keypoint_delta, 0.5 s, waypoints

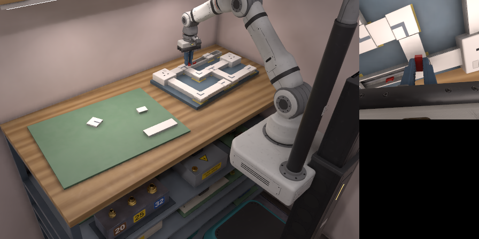R 72 776 1489, 0 100 -1, -86 -1 -51, 13. Base. Camera 1744, 2 61 79, 100 -4 0

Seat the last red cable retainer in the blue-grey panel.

R547510592487499498514499504 B500500500
